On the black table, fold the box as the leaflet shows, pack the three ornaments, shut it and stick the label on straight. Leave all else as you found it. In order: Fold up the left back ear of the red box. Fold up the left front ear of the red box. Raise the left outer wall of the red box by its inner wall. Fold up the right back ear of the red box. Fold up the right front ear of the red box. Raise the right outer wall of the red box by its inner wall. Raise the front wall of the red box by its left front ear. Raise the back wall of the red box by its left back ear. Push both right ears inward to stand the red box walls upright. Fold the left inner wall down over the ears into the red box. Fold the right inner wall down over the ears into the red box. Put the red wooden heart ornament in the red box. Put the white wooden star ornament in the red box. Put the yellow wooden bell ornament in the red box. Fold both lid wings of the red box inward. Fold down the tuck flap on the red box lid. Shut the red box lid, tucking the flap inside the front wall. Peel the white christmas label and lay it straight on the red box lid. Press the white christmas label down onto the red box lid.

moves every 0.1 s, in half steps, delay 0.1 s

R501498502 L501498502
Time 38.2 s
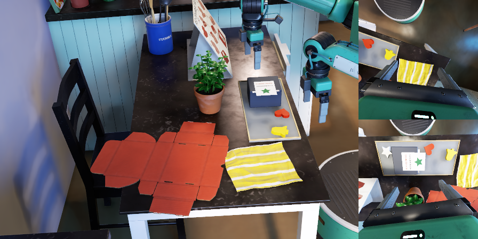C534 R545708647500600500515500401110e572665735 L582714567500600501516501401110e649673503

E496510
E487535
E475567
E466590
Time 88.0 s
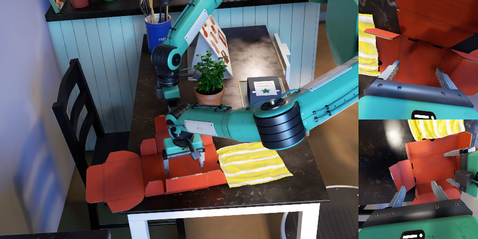C534 R472724586501600493513493401070e528633655 L478751552496598517402500478100e539661480

hold
R504498501
L504498501
hold
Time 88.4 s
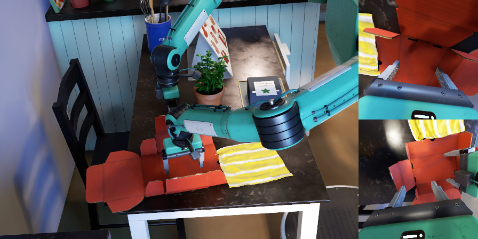C534 R472724586502600493513492401070e528633655 L478751552497598517402500478100e539661480

hold
L502500502
hold
hold
R505498493497484505503 L508464503498488500500
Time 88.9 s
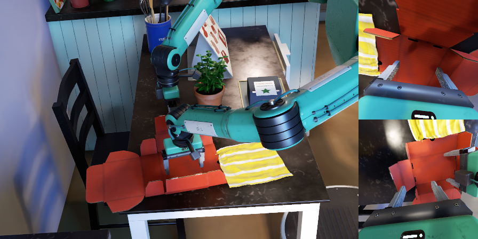C534 R472724586502600492513492401070e528633655 L478751552497598517402500478100e539661480

R506498483493470507500 L515432504498476498500
R507500481493466507500 L527430508497468496500
R506504483493466509500 L544450514497464496500
R504510485491464509500 L556472522497464496500e501474496
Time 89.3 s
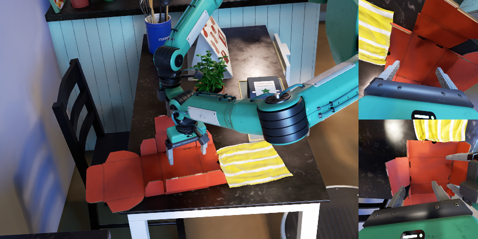C534 R473725582498599488537489408073e528635656 L484738554495599514410502457100e541654476

R504514487491464507500 L562490526497464496500
R504516487491466507500e496522503 L564500527497462494500
R505516489491466507500 L566504525497462494500
R505514489493466509500 L568504525497462496500
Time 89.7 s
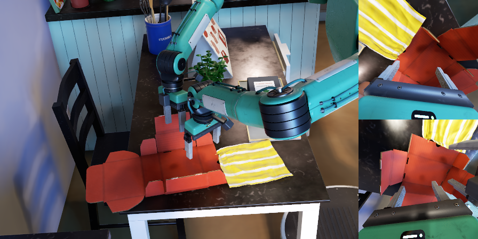C534 R473728579497598481561487422073e527639658 L498738560494599511426503433100e541651476

R505516489493466509500 L568504525497462496500
R504514487491466507500 L568506523497464496500
R505516489491466507500 L568508521497464494500
R505516489491466507500e499530504 L569512517497462494500e493508509
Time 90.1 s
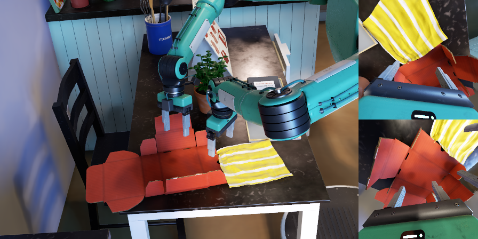C534 R474732576496597474580487441073e527645661 L512739564495600507447503415100e540653477

R505516489491466507500 L568514513497462496500e493508511
R504514487491466509500 L570516508497462496500
R506514487491464509500 L570518506497462496500
R506514487493464507500 L570518506497462496500
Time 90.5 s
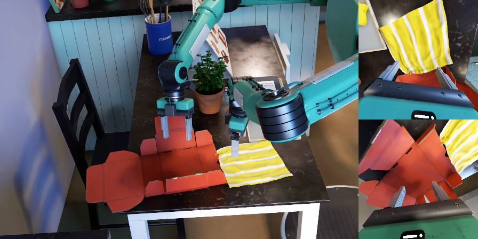C534 R474736573498595467593490466073e526651662 L527743566496600504474503403100e540656478

R506514487493466507500 L570518506497462494500
R506514487491466509500 L569520504497462494500e497526506
R506512487491466507500 L567522505497464496500e497528506
R506512487491466507500 L563528505497464496500e497536510
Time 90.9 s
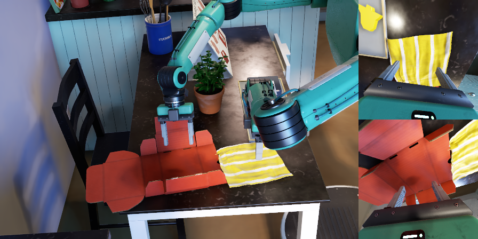C534 R475739570501593463599494488073e526657662 L540747567498600502499502400100e539660479

R506514483491466507500 L555538506497464496500e498544512
R506526473493472507500 L533544503500478498500e501540510
R507542461497482505500 L512546502500492498500e501530506
R509562450498492502500 L502540502
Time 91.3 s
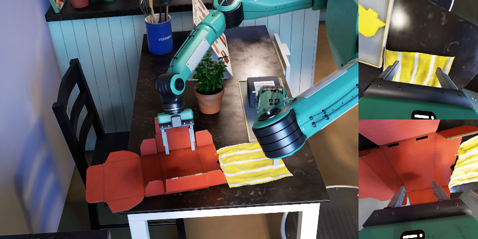C534 R476744565506591459599499511073e527664659 L549756568500600500519500402100e539669481

R511570448498498502500e514554429 L502532500
R507558467e515542447 L502516500
R503536490
R501528504
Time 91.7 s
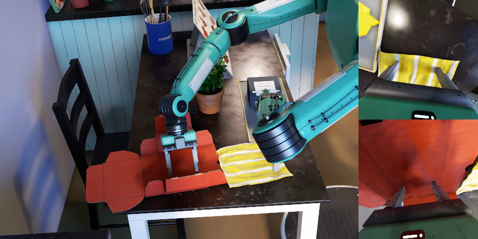C534 R477759556506591458599500514073e530675645 L549761568500600500520500402100e539672482

R502526502500500500500
R503526504
hold
hold
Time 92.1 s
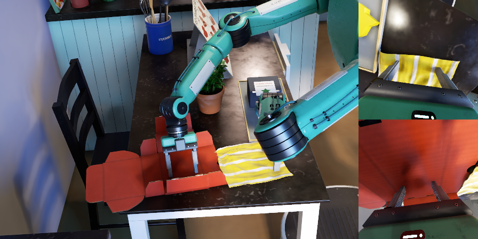C534 R477759556505590458599501513072e530676645 L550761568500600500520500402100e539672482

L513506492500502500500
L528506484500504500500
L537506479500506500500
L539506476500508498500
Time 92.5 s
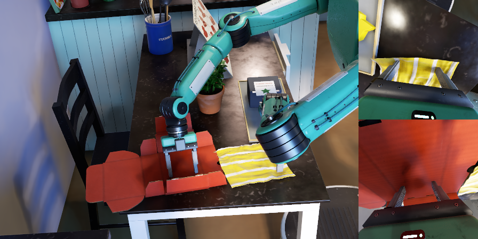C534 R477759556505590457599501513072e530676645 L553761566499600500518500402099e540673481

L539506476500506498500
L539506478500506498500
L526506484
L513506492
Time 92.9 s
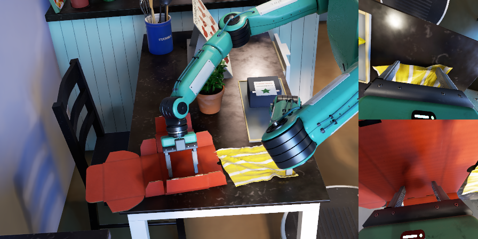C534 R477759556505590457599501513072e530676645 L560761562499600500513500401099e543674476

hold
hold
hold
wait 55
L485478506502502498460e492476503
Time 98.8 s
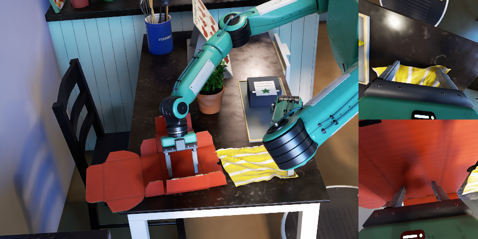C534 R477759556505590457599501513072e530676645 L560761561499600500513500401099e544674476

L462456515500502498490
L433464528500502500460
L416486534500502498460
L408498537e474482532
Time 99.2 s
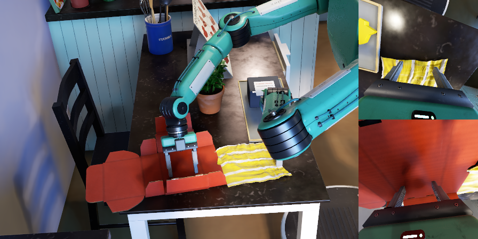C534 R477759556505590458599501513072e530676645 L550755565500600500511500401071e541668478

L406500537500502500500e473484538
L408500537e475490540
L416502534500502502500
L441516523
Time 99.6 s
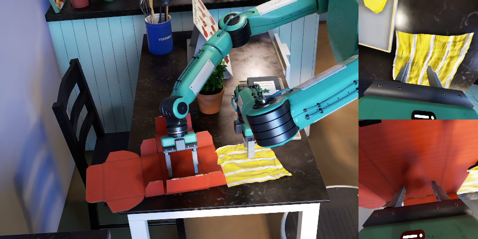C534 R477759556505590457599501513072e530676645 L528755574500600500510500401048e534665489

L469530512500502500500
L488534504
L498528500
L502516500
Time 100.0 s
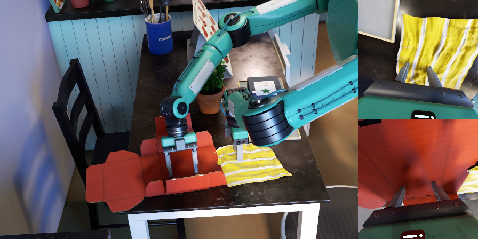C534 R477759556505590457599501513072e530676645 L524761576500600500509500400048e533669492

hold
hold
L500504500500500500490
L500504500500500500490
L500504500500500500490
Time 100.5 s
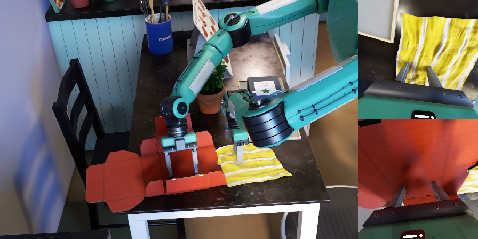C534 R477759556505590457599501513072e530676645 L524761576500600500509500400041e533669491

L500504500500500500494
hold
hold
L502504498500500500490
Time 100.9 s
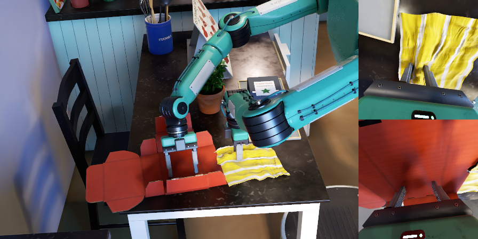C534 R477759556505590457599501513072e530676645 L524761576500600500509500400032e533669492

L502504498500500500490
L500504498500500498490
hold
hold
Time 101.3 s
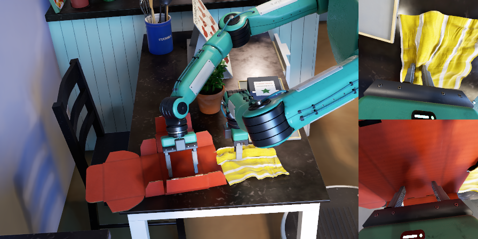C534 R477759556505590457599501513072e530676645 L524761576500600500509500400020e533669491

hold
L500504500500500500490
L500504500500500500490
L502504500500500500497
hold
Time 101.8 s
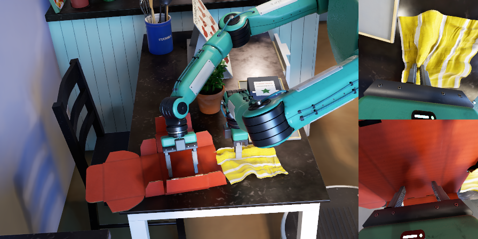C534 R477759556505590457599501513072e530676645 L524761576500600500509500400010e533669491

L500504498500498500503
hold
L500504500500500500495
hold
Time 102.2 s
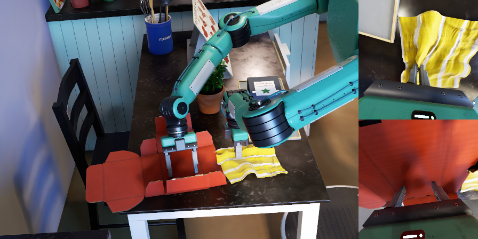C534 R477759556505590457599501513072e530676645 L524761576500600500510500400006e533669491

hold
hold
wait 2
L516498496
L529492494e503494492
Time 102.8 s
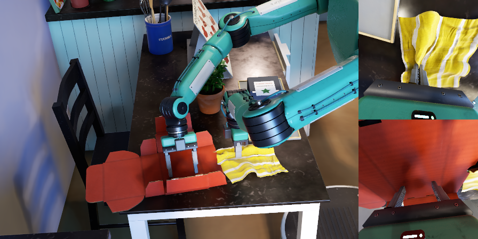C534 R477759556505590457599501513072e530676645 L524761576500600500509500400002e533669491

L533492493e501492496
L532496496
L531500494
L535500493
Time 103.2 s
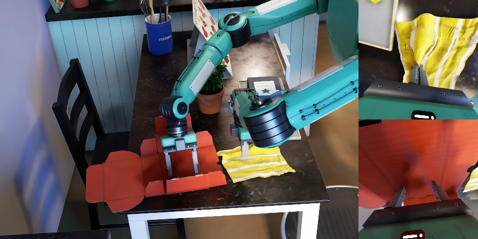C534 R477759556505590457599501513072e530676645 L531760575500600500509500400002e534668489

L531498494
L527500494
L516500496
L506500499
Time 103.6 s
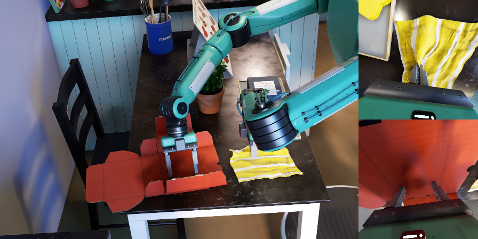C534 R477759556505590457599501513072e530676645 L537759574500600500509500400002e535669488

hold
hold
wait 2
L498502500
L496502499
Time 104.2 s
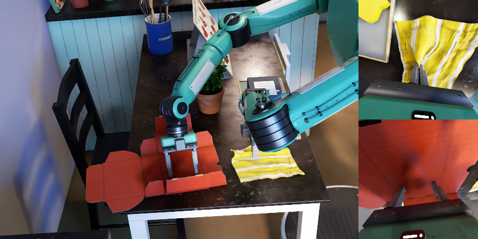C534 R477759556505590457599501513072e530676645 L538759573500600500509500400002e535669488

hold
hold
hold
L498508488
L499514480500500500514
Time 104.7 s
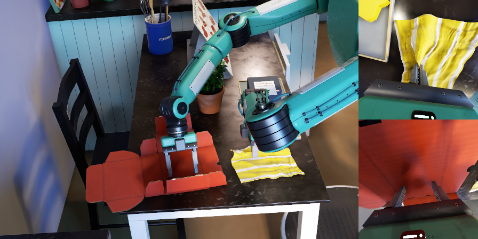C534 R477759556505590457599501513072e530676645 L537760573500600500509500400002e536670487

L500510484
hold
hold
hold
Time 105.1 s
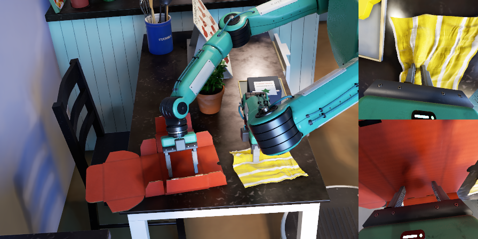C534 R477759556505590457599501513072e530676645 L537761570500600500509500400016e537670485

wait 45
L500506500500500500516
hold
hold
hold
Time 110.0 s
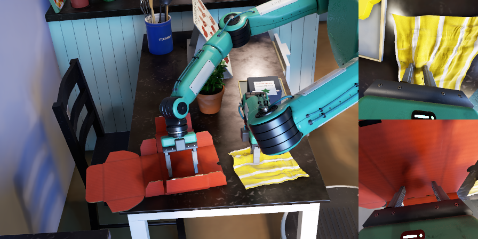C534 R477759556505590457599501513072e530676645 L537761570500600500509500400032e537670485

L500506500500500500516
hold
hold
hold
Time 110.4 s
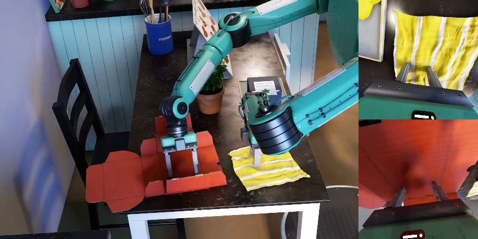C534 R477759556505590457599501513072e530676645 L537761570500600500509500400047e537670485

hold
L500504500
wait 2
L502466498500500502500e499476494
L499430492499500508490e500452486
L486428476499498518488
L475446455498498527500
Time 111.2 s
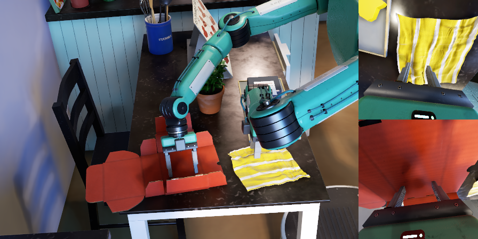C534 R477759556505590457599501513072e530676645 L536750568493600500510500400036e538662481

L467462440497498533500
L463474435497498533500
L458480433495498533500
L456484433495498533500e543488447
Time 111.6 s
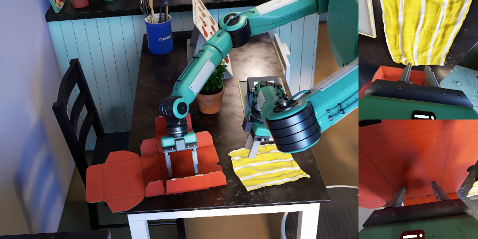C534 R477759556505590458599501513072e530676645 L528743554469595497511500401036e546658469

L449490441497500533500e540490456
L440498448497500533500
L432508459497498533500
L431516471496498531500
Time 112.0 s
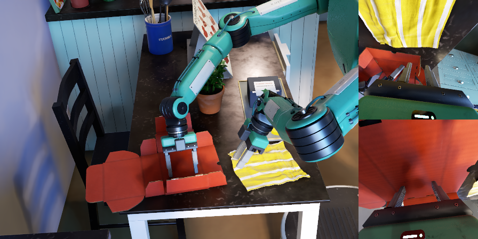C534 R477759556505590458599501513072e530676645 L518742543449586494511500401036e553657462

L457512484497498521500
hold
hold
hold
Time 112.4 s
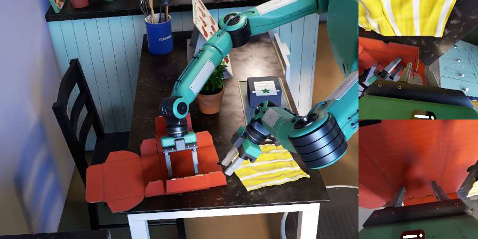C534 R477759556505590458599501513072e530676645 L510744539439579492512500401036e555661461

R502526498502502498500 L478528501e488506512
R501526492 L458552502500500498486e480516519
L464544503e484516516
R501526492 L482522503e490508512
